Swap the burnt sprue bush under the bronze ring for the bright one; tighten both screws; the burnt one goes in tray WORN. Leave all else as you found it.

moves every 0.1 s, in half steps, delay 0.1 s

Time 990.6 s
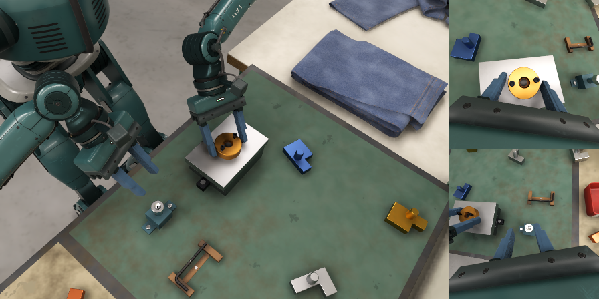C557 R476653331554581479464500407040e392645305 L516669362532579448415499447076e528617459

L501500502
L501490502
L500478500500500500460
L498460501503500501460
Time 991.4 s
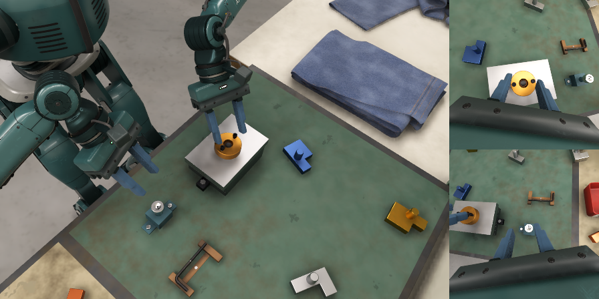C557 R476653331554581479464500407040e392645305 L516659363527586456413503452035e527610458

L505502509532516512500
L505504509532516512500
L505504509532516512500
L504504511530518513500
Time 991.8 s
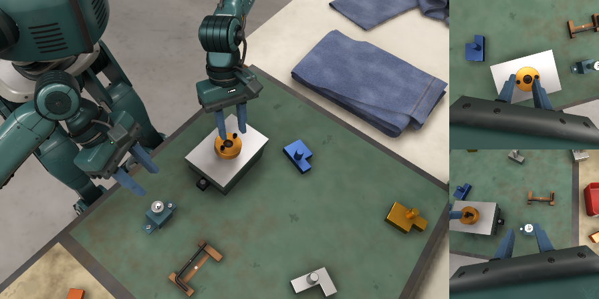C557 R476653331554581479464500407040e392645305 L517659365514596476407505464034e525608453

L504504511531518515500
L506504510531516515500
L504502507526516513500
L503502505519512510500
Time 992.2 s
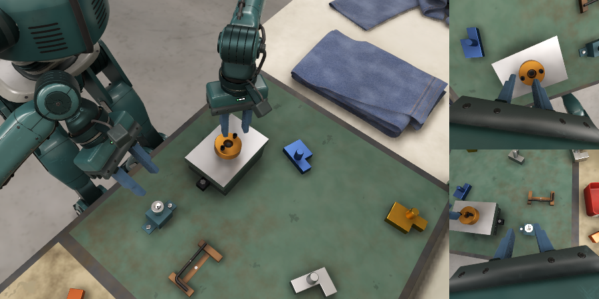C557 R476653331554581479464500407040e392645305 L518660367502600495403501476034e524608445

L501502506513508507500
Le498494492
L500500500501500502500
hold
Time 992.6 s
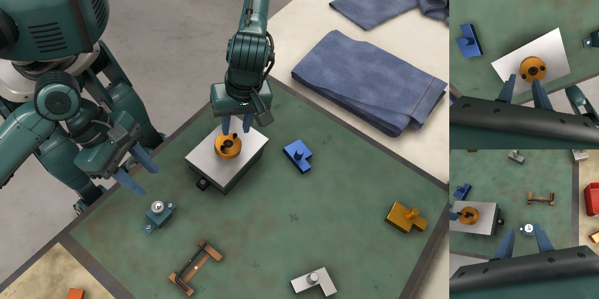C557 R476653331554581479464500407040e392645305 L518660368500600499402500479034e523608443

hold
L502506499500504500483
L502512499502508499500
L502520499502510499500
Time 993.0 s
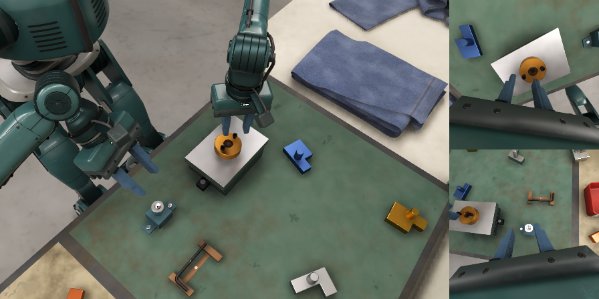C557 R476653331554581479464500407040e392645305 L518661368500600499402500481024e523608443

L500524500500510500500
L500520500498510501500
L500514500500508500500
L500508500
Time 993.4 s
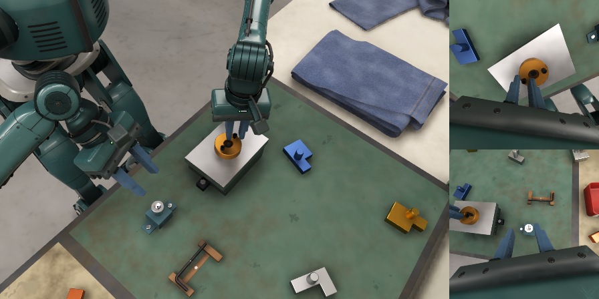C557 R476653331554581479464500407040e392645305 L518666368500600500401500489017e523611443

L500504500500502500500
hold
L500500500500500500483
hold
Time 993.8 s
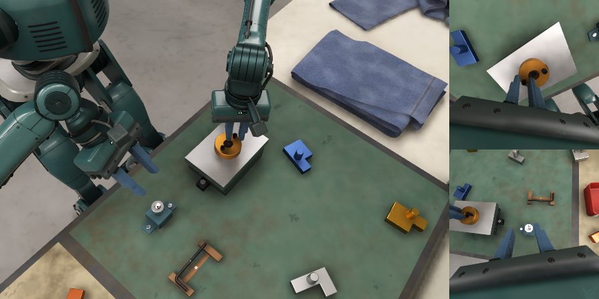C557 R476653331554581479464500407040e392645305 L518666368500600499401500489009e523611443

hold
hold
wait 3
L500500500500450500500
L500500500500400500500e498490501
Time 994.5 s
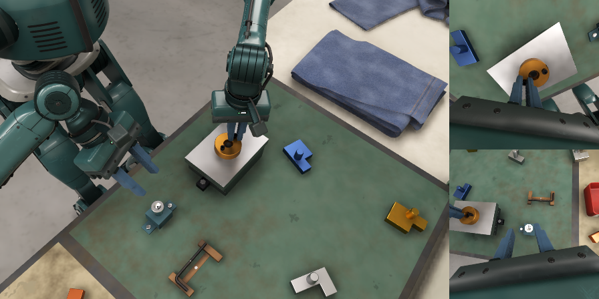C557 R476653331554581479464500407040e392645305 L518666368500600499403500475009e523611442

L500500500500380500500
L500500500500378500500
L500500500500378500500e498488501
L500500500500380500500
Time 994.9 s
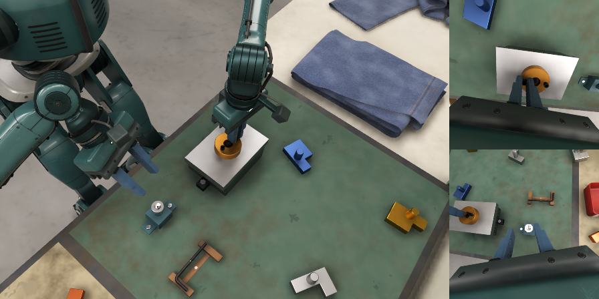C557 R476653331554581479464500407040e392645305 L518666368500600499448499415009e523609443

L500500500500378500500e497486499
L500500500500378500500
L500500500501378502500
L500500500501378502500e496486497
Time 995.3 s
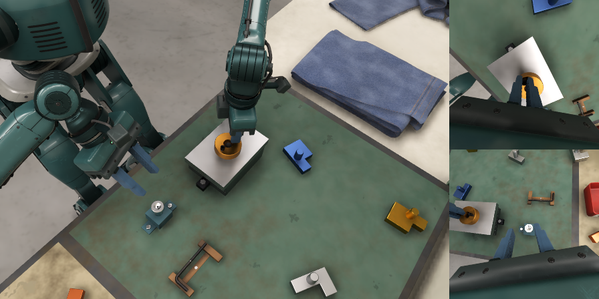C557 R476653331554581479464500407040e392645305 L518666368500600499535499406009e523607443

L500500500500380500500
L500500500500378500500
L500500500501378502500e495486496
L500500500501378502500
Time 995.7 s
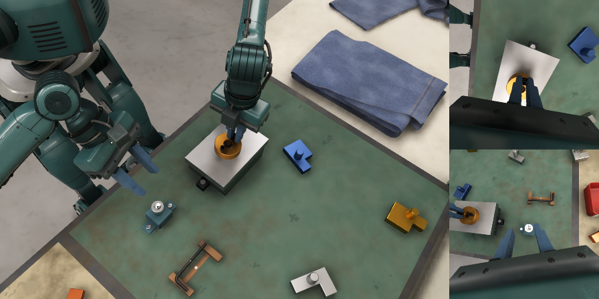C557 R476653331554581479464500407040e392645305 L518666368500600499598500479009e522604442

L500500500500378500500
L500500500500378500500e495484498
L498500501500380500500
L500500500500378500500
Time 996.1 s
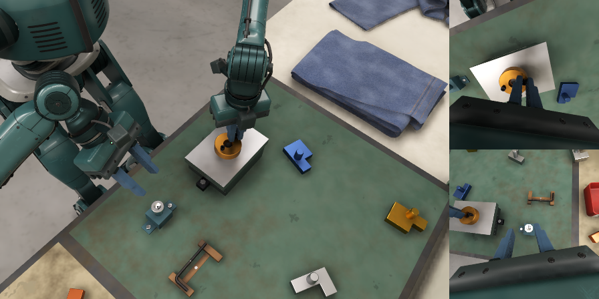C557 R476653331554581479464500407040e392645305 L518666368500600499577500563009e521601442

L500500500500378500500e495482498
L500500500501378502500
L500500500500380500500e492480498
L501500502500378500500
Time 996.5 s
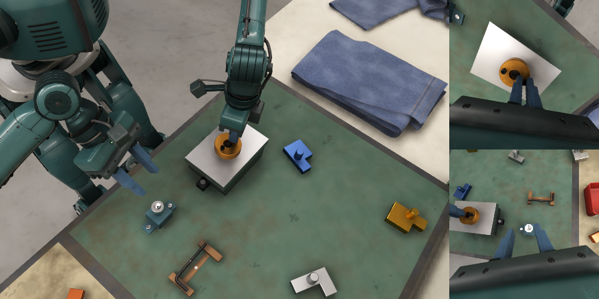C557 R476653331554581479464500407040e392645305 L518666367500600499510501599009e519597441

L501500502500376500500e491480496
L501500502500380500500
L499500503500380500500e489478492
L498500501501386502510
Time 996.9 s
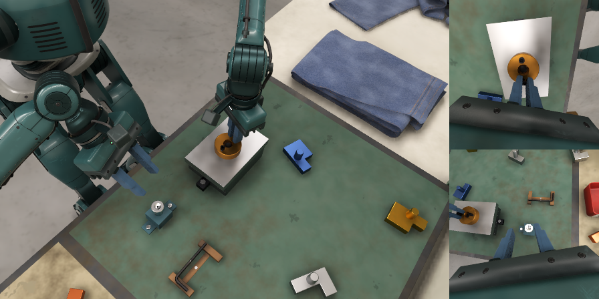C557 R476653331554581479464500407040e392645305 L519666368500600499428501570009e517593441

L498500501501428502508
L500500500500474500500
hold
hold
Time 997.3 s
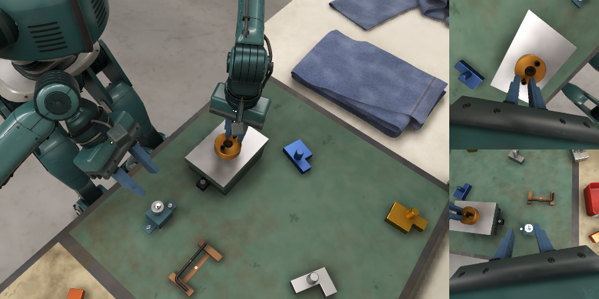C557 R476653331554581479464500407040e392645305 L518666368500600499406500533017e517592440

L500500500500500500500
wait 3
L500500500500508500500
L500498500500550500500
L500494500500594500500e506510503
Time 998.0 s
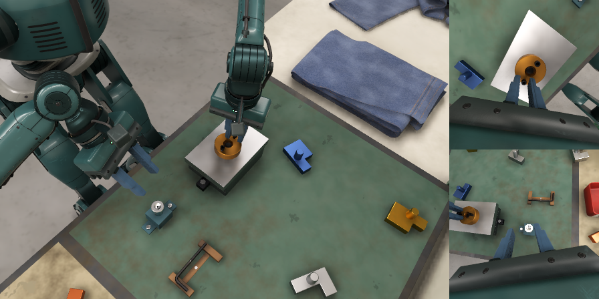C557 R476653331554581479464500407040e392645305 L518666368500600499408500539017e517593441

L500490500500616500500
L500488500499620498500
L500488500500620500500e507514505
L502490499500618500500e504510503
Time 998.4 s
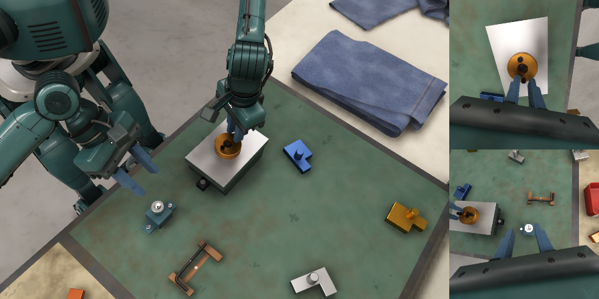C557 R476653331554581479464500407040e392645305 L518664368500600499479501598017e519596442

L498494497500620500500e504514500
L498496497500620500500
L496498493500620500500e504516495
L491500489500620500500e501514490
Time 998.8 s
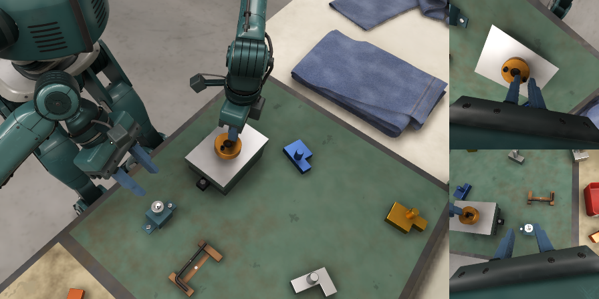C557 R476653331554581479464500407040e392645305 L518662367500600499553501585017e520599442

L487500485500620500500e499514487
L486500483500620500500e497514483
L485500481500620500500e497514486
L487500480499620498500e496514481
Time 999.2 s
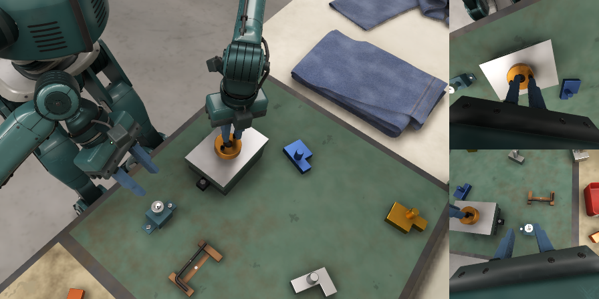C557 R476653331554581479464500407040e392645305 L515663364500600499599500511017e520602438

L488500482499618498500e496514481
L487500485500620500500e496512484
L489500488500622500500e498512488
L492500491500620500500e499512489
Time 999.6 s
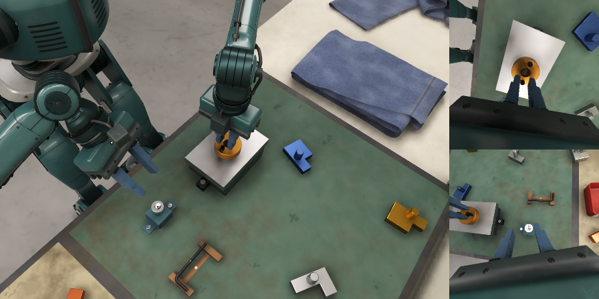C557 R476653331554581479464500407040e392645305 L513663360500600499571500430017e519605435

L496502493500618500500e500512496
L498506497500618500500e501512497
L500506500500620500500
L500508500497620499500
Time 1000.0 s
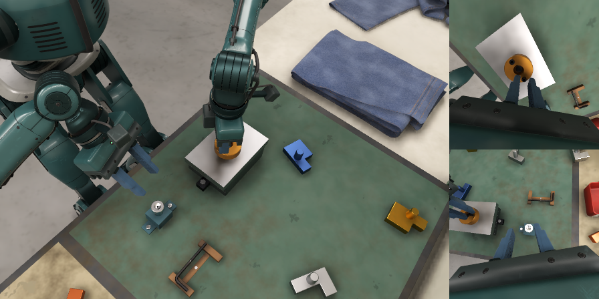C557 R476653331554581479464500407040e392645305 L512663359500600500491500400017e519608434

L500512500497620499500e505514504
L500512500500620500500e501508497
L500508500502618499500e500510496
L500506500500612500483e502512499
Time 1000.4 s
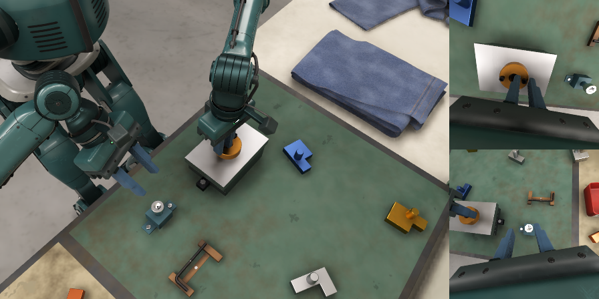C557 R476653331554581479464500407040e392645305 L512665359500600499417499445017e520611434

L500504500500570500500
L500500500500528500500
L500500500
hold
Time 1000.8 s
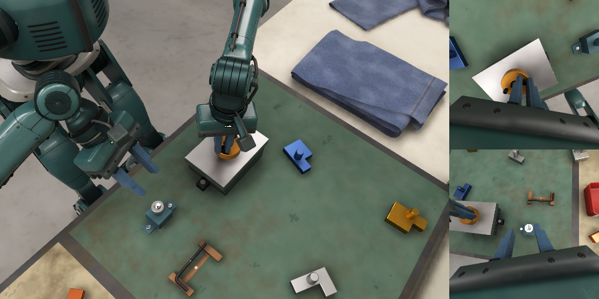C557 R476653331554581479464500407040e392645305 L512666359500600500401500484009e520612434

hold
L500500500500450500500
L500500500500400500500e499492503
L500500500500382500500
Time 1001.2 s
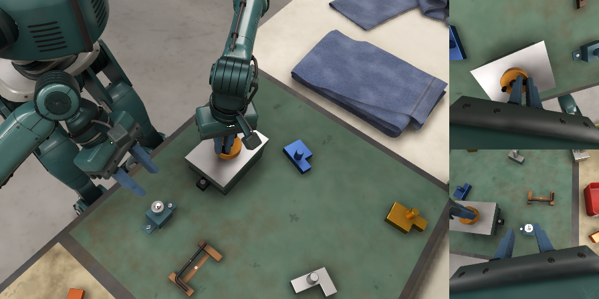C557 R476653331554581479464500407040e392645305 L512666359500600499419499441009e520611434

L500500500500382500500
L500500500500380500500e498488501
L500500500500380500500
L500500500500380500500
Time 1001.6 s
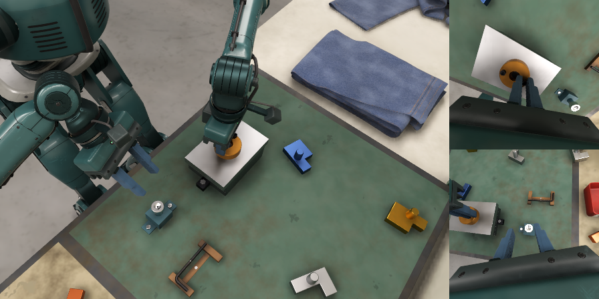C557 R476653331554581479464500407040e392645305 L512666359500600499482499402009e519609434

L500500500500380500500e497488499
L500500500500380500500
L500500500501380502500
L500500500501382502500e496488497
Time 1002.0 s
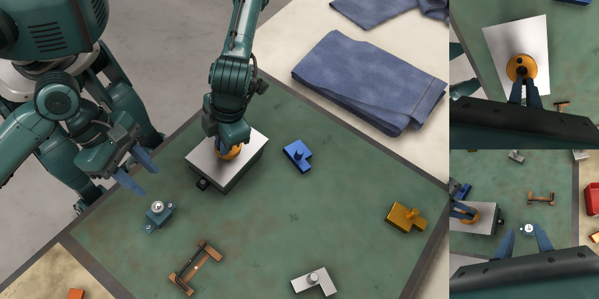C557 R476653331554581479464500407040e392645305 L512666359500600499565499424009e519607434

L500500500500380500500
L500500500500380500500e497484502
L500500500500380500500
L500500500501380502500
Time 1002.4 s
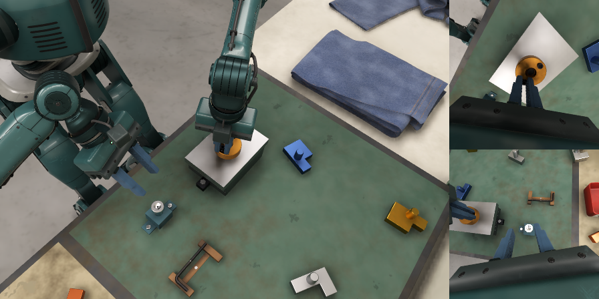C557 R476653331554581479464500407040e392645305 L512666359500600499600500502009e518604434

L500500500500378500500e495484498
L500500500500378500500
L500500500500382500500
L500500500500382500500e495484498
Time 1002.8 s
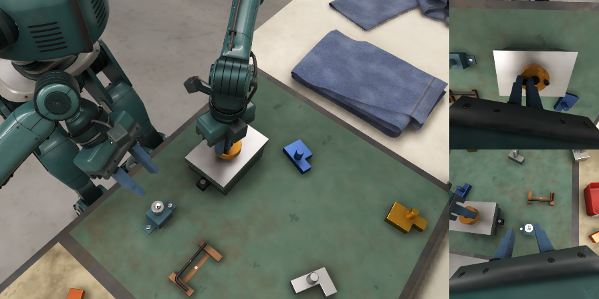C557 R476653331554581479464500407040e392645305 L512666359500600499562500579009e517602433

L500500500500380500500
L500500500500378500500e493482499
L500500500500380500500
L501500502500380500500e490478499
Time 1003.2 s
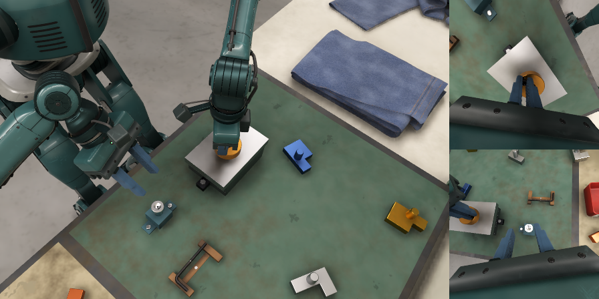C557 R476653331554581479464500407040e392645305 L512666359500600499478501598009e516598433

L501500502500380500500
L500500500500380500500
L500500500500388500510e489480497
L500500500500430500508
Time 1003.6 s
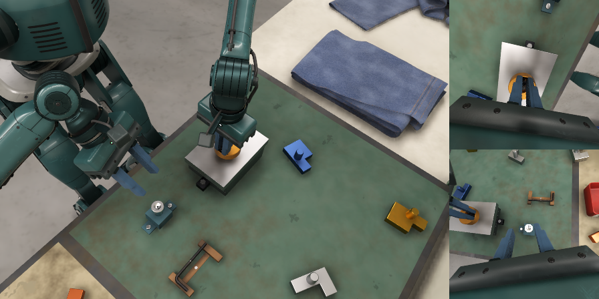C557 R476653331554581479464500407040e392645305 L512666359500600499408500540018e514594432

L500500500500474500500
hold
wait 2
L500498500
L500488500
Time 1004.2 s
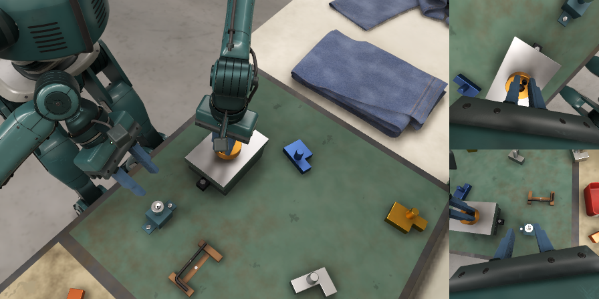C557 R476653331554581479464500407040e392645305 L512666359500600499407500536017e513593432

L500476500500502500500
L501468502499512498500
L501468502496528497500
L501480502495554496500
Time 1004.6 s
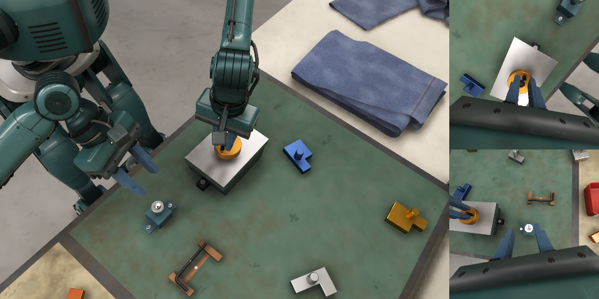C557 R476653331554581479464500407040e392645305 L512660359501600498411502545017e513591434

L503494501494578494500e509500516
L504502503494594490500
L504500503493602488500
L501500502496604484500e513510520
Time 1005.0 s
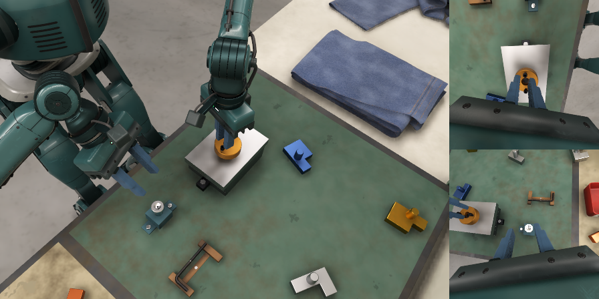C557 R476653331554581479464500407040e392645305 L513659360505599490467511594017e516592438

L503500501497602483500
L503500501498602480500e511508519
L504500503498602480500
L502500503501602477500e509504520
